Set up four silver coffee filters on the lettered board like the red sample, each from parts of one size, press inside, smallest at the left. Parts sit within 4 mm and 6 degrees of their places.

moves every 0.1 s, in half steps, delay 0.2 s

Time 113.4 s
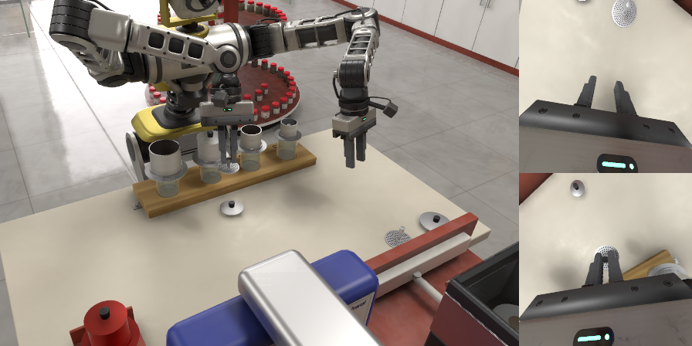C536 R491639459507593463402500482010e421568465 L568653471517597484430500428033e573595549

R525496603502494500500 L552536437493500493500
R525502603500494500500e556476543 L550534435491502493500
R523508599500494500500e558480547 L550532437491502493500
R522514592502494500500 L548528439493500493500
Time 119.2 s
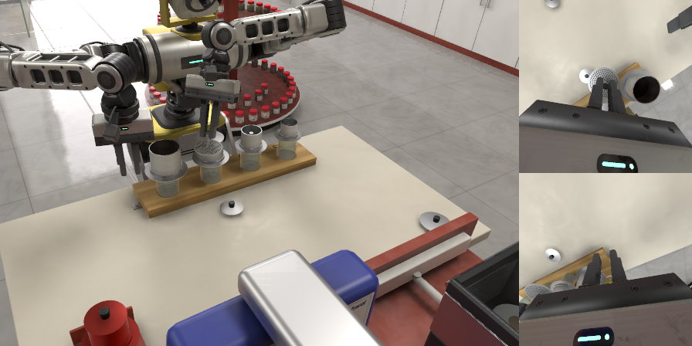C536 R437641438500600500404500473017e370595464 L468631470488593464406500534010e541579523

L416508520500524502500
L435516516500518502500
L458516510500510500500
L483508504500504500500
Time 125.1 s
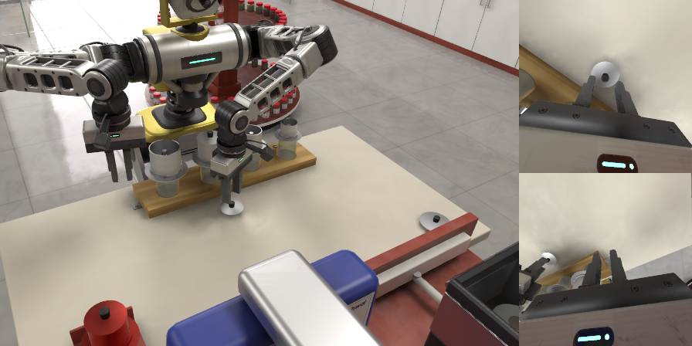C536 R436641438500600500404500473017e369595464 L491673466500600500451500413036e539594515

hold
L500512500
L500526500
L500530500
L500526500
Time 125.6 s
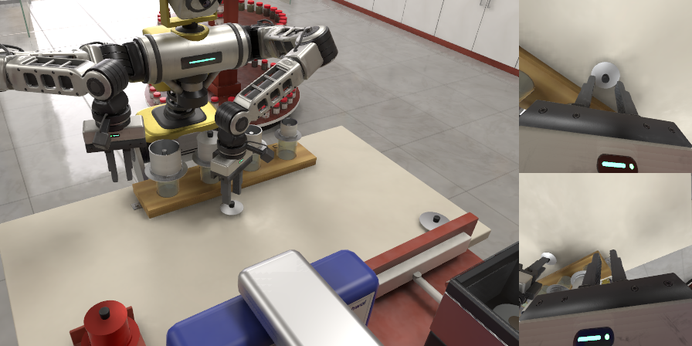C536 R436641438500600500404500473017e369595464 L491676466500600500451500413036e539596514

L498518500
L498510500
L500504500
hold
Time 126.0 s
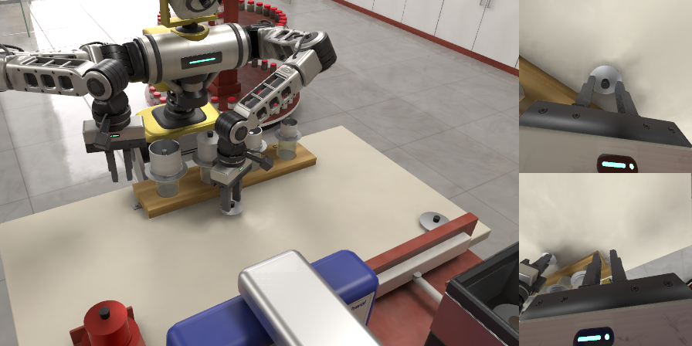C536 R436641438500600500404500473017e369595464 L491680466500600500451500413036e539598513

L500500500500500500463
hold
hold
hold
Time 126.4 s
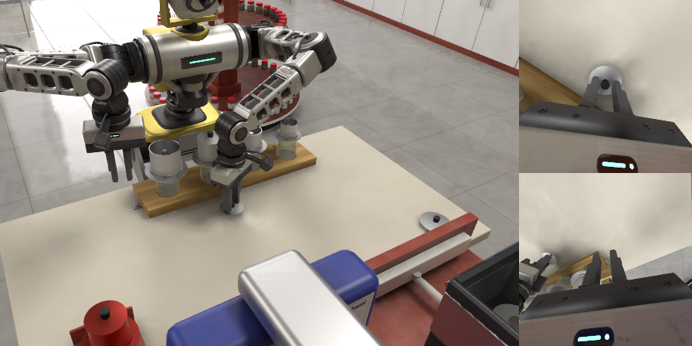C536 R436641438500600500404500473017e369595464 L491680466500600500451500413014e539598513

R504502499500500500520 L500498500
R522508489496500499500 L500486500
R544516478494500499500 L500472502e499476506
R565524470492500499500 L501454504
R581530462488500496500 L503438507
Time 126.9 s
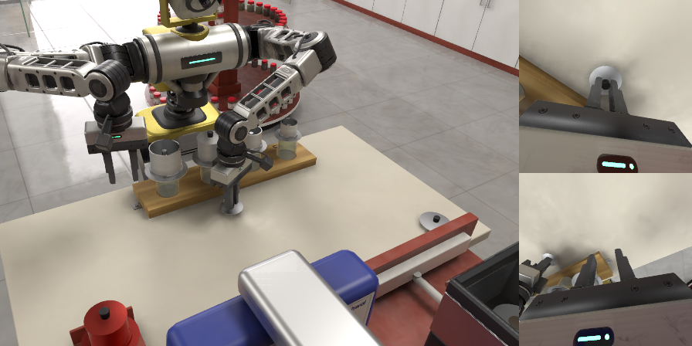C536 R439642436500600499404500473037e373594462 L491678466500600500451500413014e539596514

R589532459486500496500 L504428513502502500500
R591534457486500496500 L505424517502504500500
R592534455486500496500e581496476 L507422523500504500500
R592534455487500494500e584498480 L508424529500506500500
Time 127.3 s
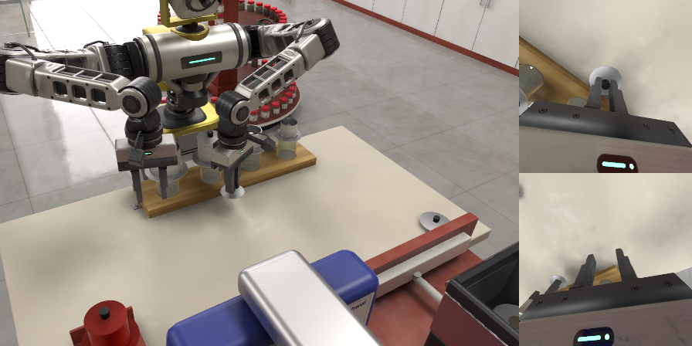C536 R460650426502599489404499473037e390592455 L492662469500600500449500414014e541588518

R592534455487500494500 L510430538500508500500
R594534456486500496500 L513436547502508500500
R594534456486500496500 L516446555502510500500
R591534457486500496500 L517456563500512500500
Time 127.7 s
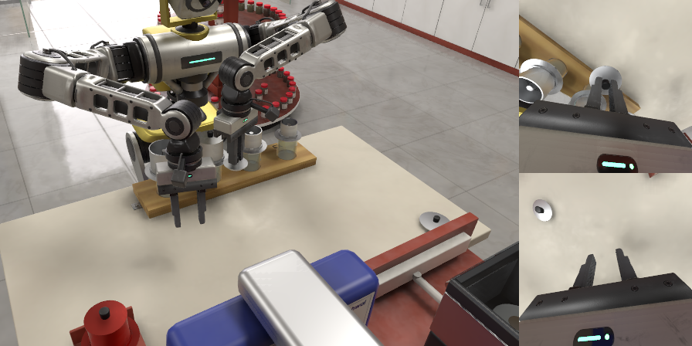C536 R477657418505598482404500473037e410593451 L494648476500600499445499416014e546579526

R591534457486500496500 L517470571500514500500e535476552
R591534457486500496500 L521484576502514498500
R587534459486500496500 L521498574502514500500
R579532459486500496500 L518506567502512500500
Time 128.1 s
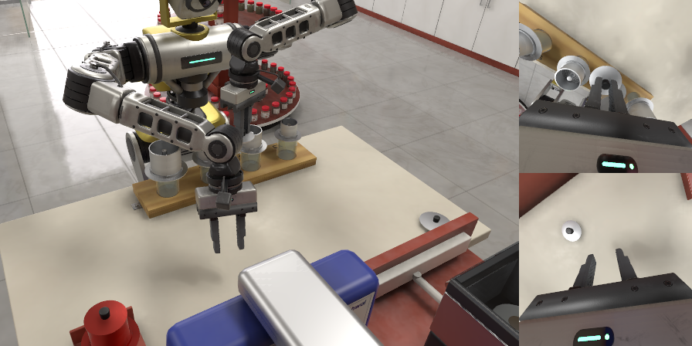C536 R498664408507596473404499473037e431601451 L498639490500600499438499422014e554574537

R566526466488500496500 L514512555502510500500
R548518475492500497500 L510512540500508500500
R526510486 L505508521
L501502506
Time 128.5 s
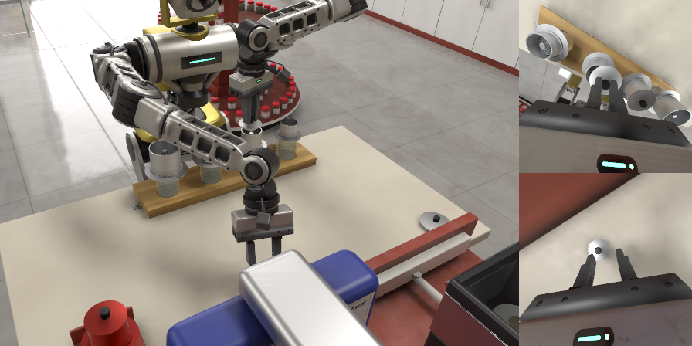C536 R513671401509593465404499474037e449610457 L501641504500600500431500428014e561575545

hold
L500500500
hold
hold
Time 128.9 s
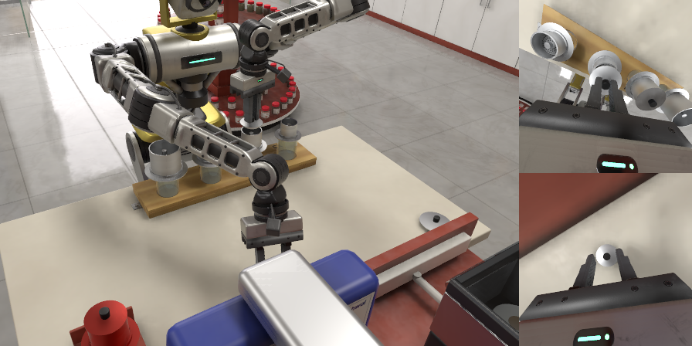C536 R516672400510593464404500473037e450611458 L502641506500600500430500428014e561576545

R500516500 L502512500
R502530500 L502524500
R502536500 L502526500
R500530500 L500520500
R498520500 L500512500e496498497
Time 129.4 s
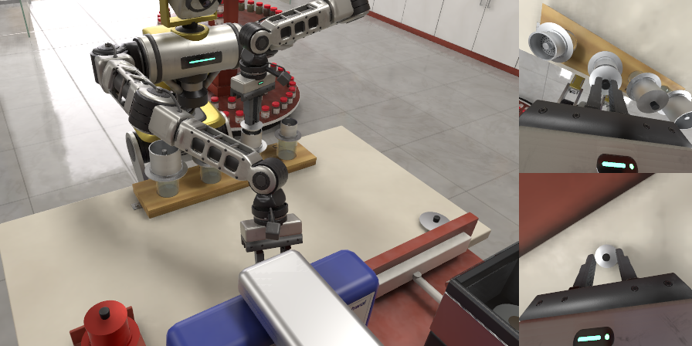C536 R516677400510593464404500473037e451614459 L502645506500600500430500428014e562577544

R500510500 L500506500
hold
hold
R500500500500500500463 L500502500500500500514
